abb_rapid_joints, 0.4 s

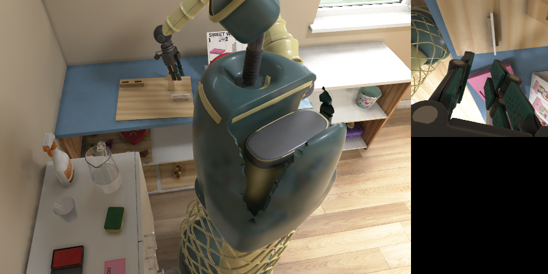R joints 120 16 33 99 -53 -60 15, 696 -123 206, -24 -17 -96, 59 -81 0, 28. Torso joints 750. Base. Camera -452 505 1230, 53 -38 -76, -56 -83 3
MoveAbsJ [119.6,16.1,33.2,99.5,-52.6,-60.2,14.9], vmax, fine, tool0;
g_MoveTo 27.8;
Set_torso [749.6];
Set_base [0.0,0.0,0.0];

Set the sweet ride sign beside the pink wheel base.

MoveAbsJ [111.3,7.2,34.6,87.3,-54.1,-70.1,2.7], vmax, fine, tool0;
g_MoveTo 24.8;
Set_base [0.1,0.0,0.0];
